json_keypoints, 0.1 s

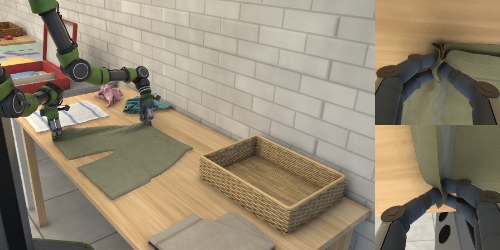R 40 280 39, 2 3 -100, 69 -72 -1, 0, tips 0 -2 144, 12 13 146, -12 12 146. L 424 498 30, -3 -3 -100, 69 -73 0, 0, tips 0 8 145, 12 -9 147, -12 -9 146. Base. Camera 783 -1193 777, -8 91 -41, 100 10 2
{"right": {"points": [38.1, 276.8, 158.9, 33.1, 287.4, 39.0, 46.9, 273.0, 38.8], "thumb": [0.0, -1.6, 143.6], "index": [11.5, 12.8, 146.1], "middle": [-11.5, 12.3, 145.9]}, "left": {"points": [427.7, 501.9, 150.1, 431.0, 490.7, 30.2, 417.3, 505.2, 30.1], "thumb": [0.0, 8.1, 144.7], "index": [11.5, -8.6, 146.6], "middle": [-11.5, -9.4, 146.1]}, "base": [0.0, 0.0, 0.000]}

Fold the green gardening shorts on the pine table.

{"right": {"points": [46.6, 264.8, 176.8, 42.7, 276.9, 57.1, 56.5, 262.4, 56.8], "thumb": [0.0, 21.4, 129.0], "index": [11.5, -8.2, 136.7], "middle": [-11.5, -7.4, 137.3]}, "left": {"points": [433.6, 499.6, 162.0, 435.5, 486.7, 42.2, 421.8, 501.3, 42.1], "thumb": [0.0, -17.7, 129.2], "index": [11.5, 12.9, 135.4], "middle": [-11.5, 10.9, 136.3]}, "base": [0.0, -0.1, 0.000]}
